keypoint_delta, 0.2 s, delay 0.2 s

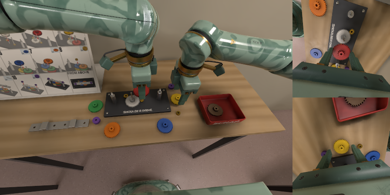R 127 366 271, 0 100 0, 9 0 -100, 63. L -17 316 257, 0 100 1, -10 -1 100, 52. Base. Camera 402, 0 82 57, 100 0 0

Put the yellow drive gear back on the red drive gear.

R500500500 L500508500501500492499500510 B500500500
